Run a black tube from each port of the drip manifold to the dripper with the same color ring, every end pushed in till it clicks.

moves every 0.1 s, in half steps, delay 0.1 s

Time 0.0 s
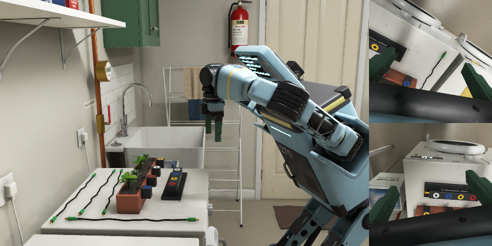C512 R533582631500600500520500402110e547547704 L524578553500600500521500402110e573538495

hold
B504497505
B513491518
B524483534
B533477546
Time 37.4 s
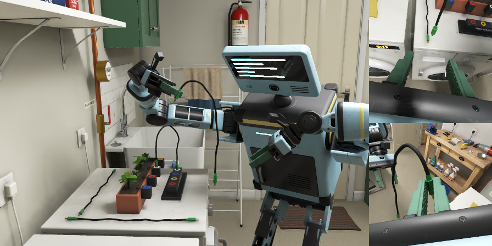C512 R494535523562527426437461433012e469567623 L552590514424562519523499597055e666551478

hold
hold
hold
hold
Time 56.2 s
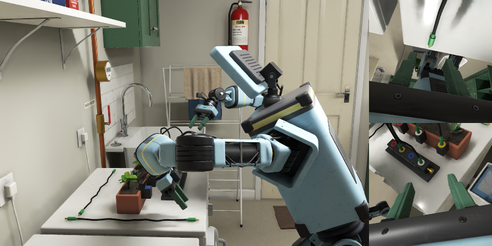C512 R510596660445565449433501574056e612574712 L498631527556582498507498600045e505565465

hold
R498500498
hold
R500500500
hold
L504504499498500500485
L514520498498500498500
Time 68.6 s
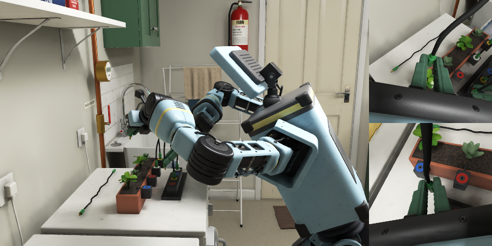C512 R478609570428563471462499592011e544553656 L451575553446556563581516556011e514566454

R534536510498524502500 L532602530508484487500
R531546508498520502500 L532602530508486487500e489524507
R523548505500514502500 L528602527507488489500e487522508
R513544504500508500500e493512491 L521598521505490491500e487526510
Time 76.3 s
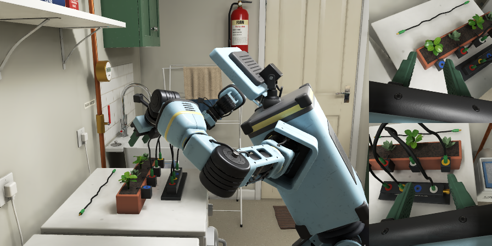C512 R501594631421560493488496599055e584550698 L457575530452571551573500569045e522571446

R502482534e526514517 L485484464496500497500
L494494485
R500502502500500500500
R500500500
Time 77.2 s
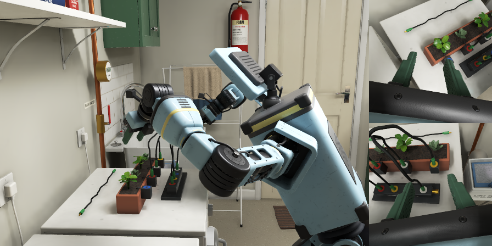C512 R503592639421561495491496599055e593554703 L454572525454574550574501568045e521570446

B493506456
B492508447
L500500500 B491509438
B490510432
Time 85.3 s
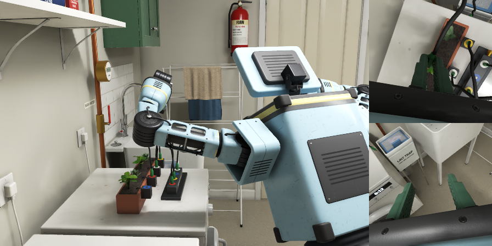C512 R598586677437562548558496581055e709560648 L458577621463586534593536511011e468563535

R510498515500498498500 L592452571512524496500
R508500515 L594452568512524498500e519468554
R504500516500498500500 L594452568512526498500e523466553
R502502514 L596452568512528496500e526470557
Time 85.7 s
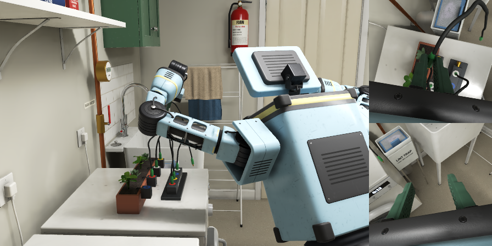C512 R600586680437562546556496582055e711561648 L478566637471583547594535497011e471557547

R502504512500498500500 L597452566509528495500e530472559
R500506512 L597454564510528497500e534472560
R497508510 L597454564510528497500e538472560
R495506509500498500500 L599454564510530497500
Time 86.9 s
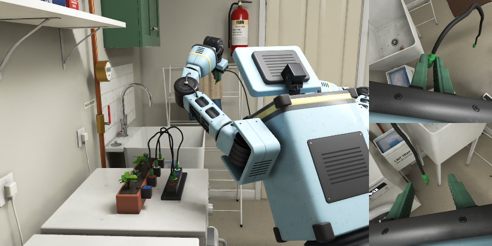C512 R599589686436562545554496584055e709562649 L542537678517574565577532444011e503541587

hold
L500500498
hold
L500500500
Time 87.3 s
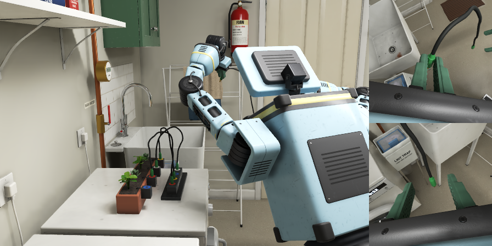C512 R598589686436562545554496584055e709562649 L546535680521573566574532441011e506541589

hold
hold
hold
B500500501
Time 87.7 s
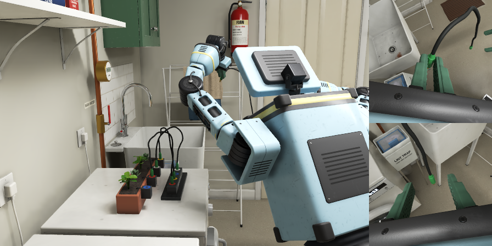C512 R598589686436562545554496584055e709562649 L546535680521573566574532441011e506541589

B500499507
B501496517
B502494528
B502492539
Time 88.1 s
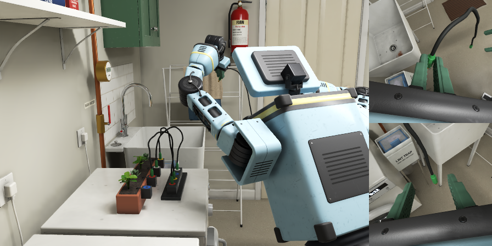C512 R595589686435562543552496585055e707562652 L543535678519573566576532443011e506541587

B502490549
B503488558
B503487565
L500500502 B504486570
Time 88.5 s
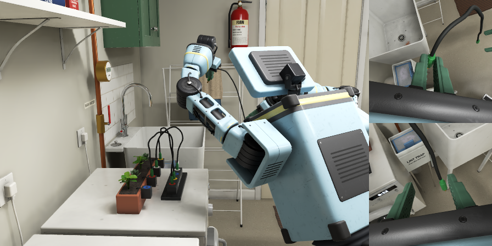C512 R578589684429562533540496592055e693562667 L527535670509573568583532455011e503541573

B504485574
B504485576
B504485577
R500500500 B504485576
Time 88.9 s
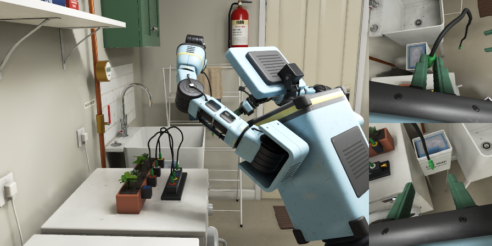C512 R552589677424562517518496598055e668562686 L505535652494573568591532474011e504541552

B504485574
B504486569
B504487562
B503489555
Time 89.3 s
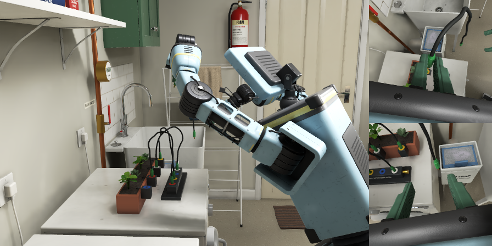C512 R527589664422562499495496600055e639562699 L488535629479573565595532496011e509541532

B502491547
B501492537
B501494526
B501497514
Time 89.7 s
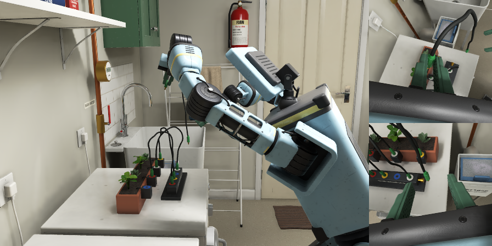C512 R513589653423563488481496598055e618562704 L480535612469573562594532510011e515541520

hold
hold
hold
hold
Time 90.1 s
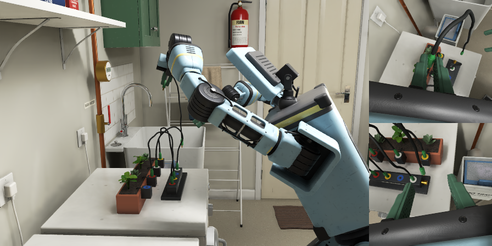C512 R511589651423562486478496598055e615562705 L478535610468573561594532512011e516541518

hold
hold
hold
hold
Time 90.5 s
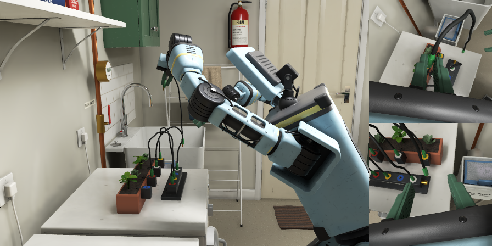C512 R511589651423562486478496598055e615562705 L479535610468573561594532512011e516541518

hold
hold
hold
hold
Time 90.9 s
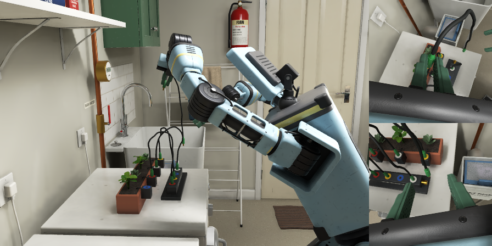C512 R511589651423562486478496598055e615562705 L479535610468573561594532512011e516541518

hold
hold
hold
hold
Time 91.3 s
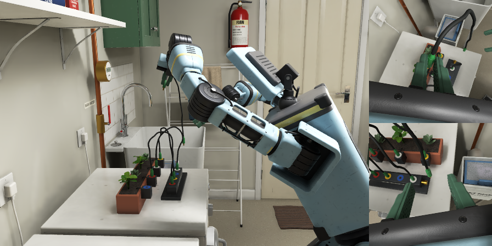C512 R511589651423562486478496598055e615562705 L479535610468573561594532512011e516541518

hold
hold
hold
hold
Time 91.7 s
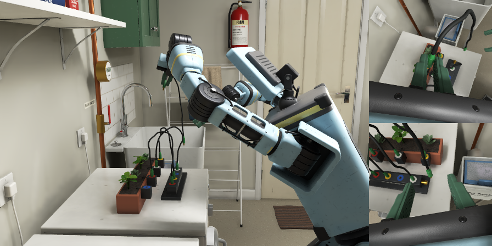C512 R511589651423562486478496598055e615562705 L479535610468573561594532512011e516541518

hold
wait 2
R492520497
R481544492502500498500
R468564490501500496500
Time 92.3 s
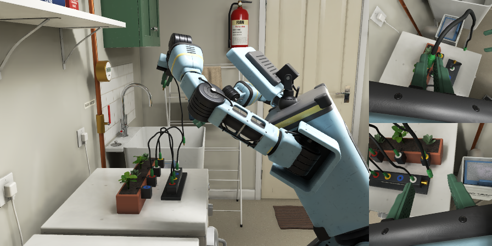C512 R511591651423562486478495598055e614563705 L479535610468573561594532512011e516541518

R460570487501500496500
R454558486e450510486
R450536488500500498477e452504484
R461518491500500500500e462500485
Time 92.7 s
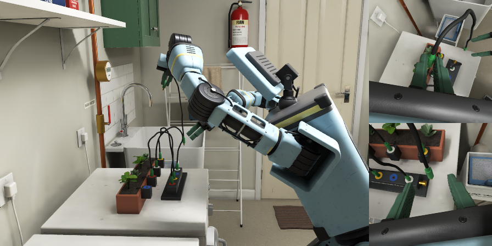C512 R502605648425565487478495597055e604566703 L478535610468573561594532512011e516541518

R473510493
R486504498
hold
hold
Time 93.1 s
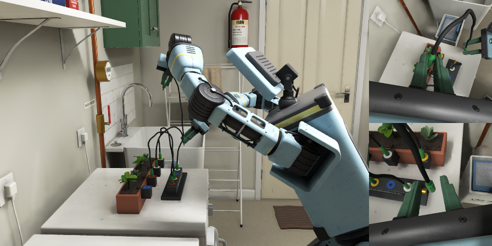C512 R496608647425565487478495597032e598566700 L479535610468573561594532512011e516541518

R502500500500500500468
hold
R500500500
hold
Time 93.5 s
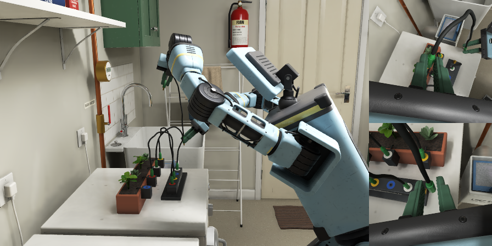C512 R496608647425565487478495597014e598566700 L479535610468573561594532512011e516541518

hold
hold
R503504490500504500500 L496526484506492499500
R503508477498506500500 L494554469512484496500
R505514463498508502500 L488578451518480496500
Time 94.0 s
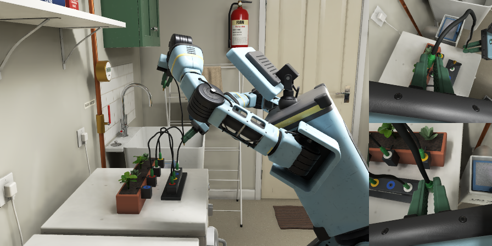C512 R496608646425565487479495598011e598566700 L479537609466572561594532515011e515542515

R506516457498512502500 L487592443520476495500
R509518448498514502500 L486600439522472495500
R511518444498514502500 L488600437522472495500
R511518442496514502500e452506472 L489600435519474493500
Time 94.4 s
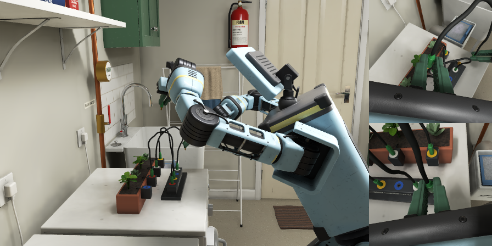C512 R497611637423563493488496599011e591568697 L475556597456564564590525536011e509556494

R510516440496514502500e449502468 L488600435519474493500
R510512438498514502500 L488598435520474495500
R512508438498512500500 L487598433520474495500
R512510440498510500500 L487596431520476495500
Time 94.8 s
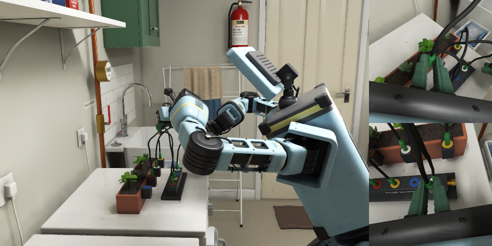C512 R499614624421561500498498600011e580570690 L473578583446556563581515557011e511571475

R509518446498510502500e452506456 L487596431518478496500e537556427
R507530461498508502500e463512464 L488600437514480496500e536550439
R505536475 L489600447512484496500e534548451
R503534490500502500500 L493586465508488499500e526540466
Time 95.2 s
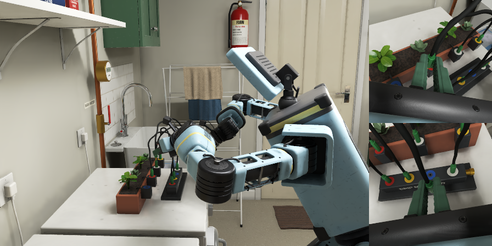C512 R502618612420560505506500600011e570572681 L470600567437549560570504571011e519584460

R501528496 L496566482504494499500
R500516500 L499536494502498500500
R500506500
hold
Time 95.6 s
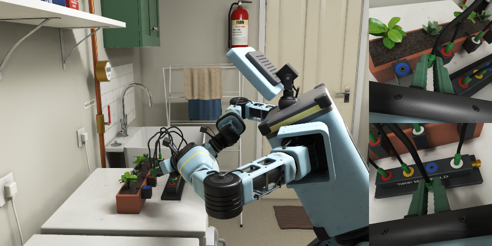C512 R502624610421560505507500600011e568575680 L469614562434547559566500575011e522590455

hold
hold
hold
R476500503 L488500487
R452500504498500500500 L476500473502500502500
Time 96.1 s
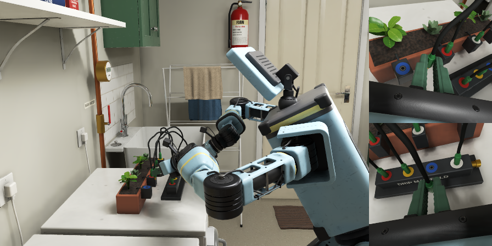C512 R502624610421561505506500600011e568575680 L469614562434547559566500575011e522590455

R434502505498500502500e491506491 L469502460
R430504507498500502500e488504485 L469504460502500502500
R450512506e491508489 L478510473
R476518503e496514497 L490516487502498500500
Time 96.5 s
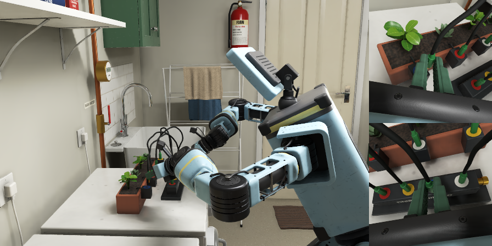C512 R489625612420560505507501600011e566576677 L463615555434545559567500575011e526590450

R492518501e498512498 L498516496
R498512500e500506502 L498512500500500500500
R500512500e500506502 L500512500
R500514500e500508502 L500514500
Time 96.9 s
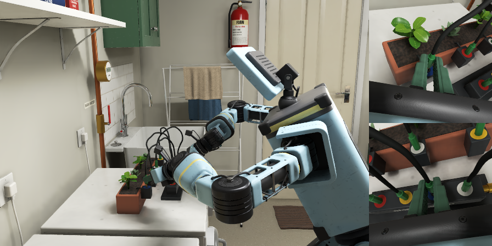C512 R486628612420560505506501600011e565579676 L462618553433545559566499575011e527591450

R500512500e500506500 L500514500500500498500
R500514500500500498500 L500518500
R498518500 L500522500498500496500
R498518500 L500524500497500494500
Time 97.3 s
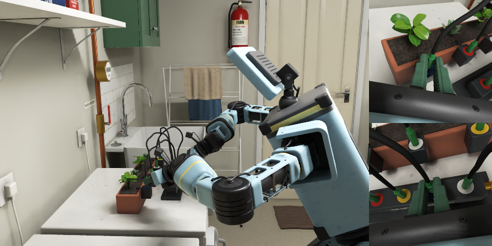C512 R486630612420560505506501600011e565580676 L462619553433544560566499575011e528591450

R498518500499500496500
hold
hold
R498520500 L498526500495500493500
R498524500499500494500 L498532500
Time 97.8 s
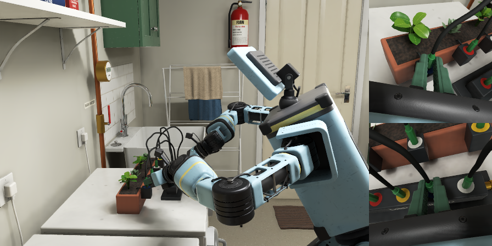C512 R486631612420560505507501600011e565581676 L462620553433544560566499575011e528592450

R498528500 L498538500
R498534500 L498542500495500491500
R496538501501500492500 L498546500
R496542501501498490500 L498552500492498487500
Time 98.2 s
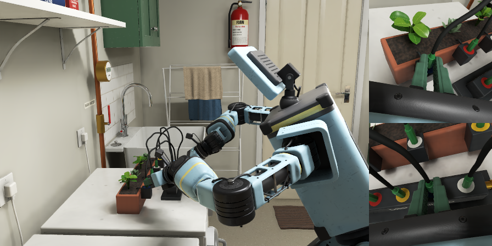C512 R486631612420559505507501600011e565581676 L462620553433544560567499575011e528592450

R496546501 L498552500
R496544501499500490500 L498556500492500487500
R496544501 L498558500492500485500
hold
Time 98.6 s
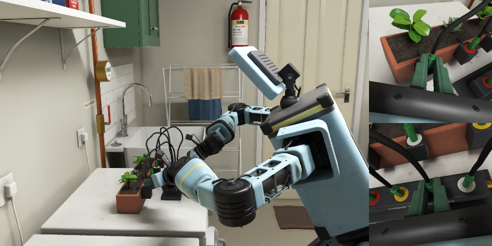C512 R486633612420560504506501600011e565582676 L462621553433543560566500575011e527593450

hold
R496530501499500492500 L496542501492500487500
R496516501499500494500e500496502 L496526502495500491500
R498502500498500498500e500490500 L494510503497498494500e495494505
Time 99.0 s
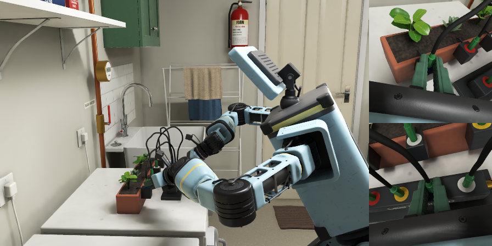C512 R486633612420560505506501600011e565582676 L462621553433544560567500575011e528593450

R498490500498500502500 L494496503498498496500e494486503
R498488500 L494494503500500498500e496490502
hold
hold
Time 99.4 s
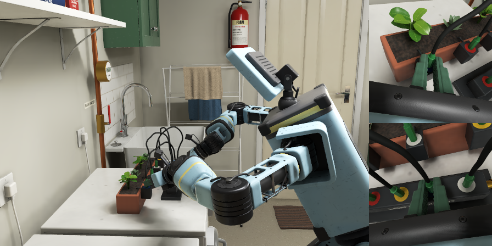C512 R486633612421561504506501600011e565581676 L462621553434546559566499575011e527591450

R500500500500500500500 L500500500500500500500
hold
hold
hold
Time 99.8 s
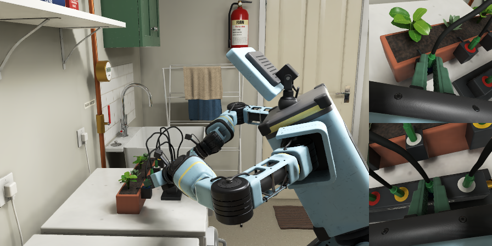C512 R486633612421561504506501600011e565581676 L462621553434546559567499575011e527591450

R500500500500500500500 L500500500
hold
hold
hold
R500500500500500500516 L500500500500500500516
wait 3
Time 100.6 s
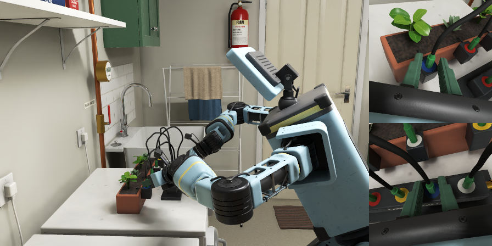C512 R486632612421561504506501600027e565580676 L462621553434546559567499575027e527591450

hold
R512488498500500502500 L509488491500500502500
R528468498501500504500 L521470477
R554458499500500502500 L531444462498498498500
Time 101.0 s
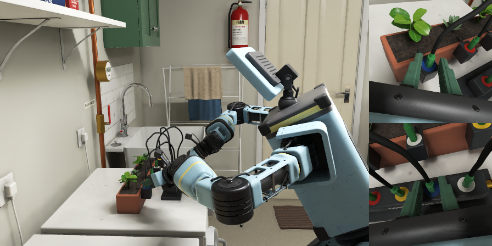C512 R487632612421561504506501600027e565580676 L462620553434546559567499575027e528591449

R582462497498502496533e521472521 L534422449495496493533
R599470489494502487500e521466521 L533408441490494487500
R604478478491502477500e513468510 L532406435485490480500
R589478474490502473500e506468501 L531420442483490478500
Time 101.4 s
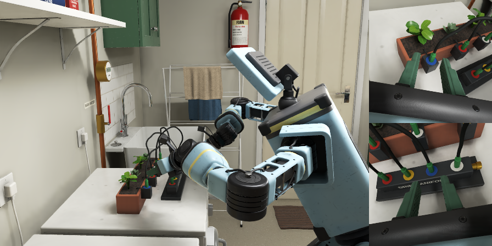C512 R503623611423563503507504600041e569574681 L469604542434551556564499577041e536584441

R565476473490502473500 L528438454485492480500
R540482479493502481500 L520462469490496487500
R515492490497502490500 L508484487495498495500
L500498498
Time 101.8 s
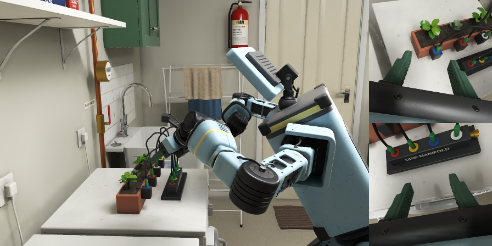C512 R518618605434575500509509599060e570569681 L476590532439564546560498580060e539578439

hold
R500500500
hold
hold
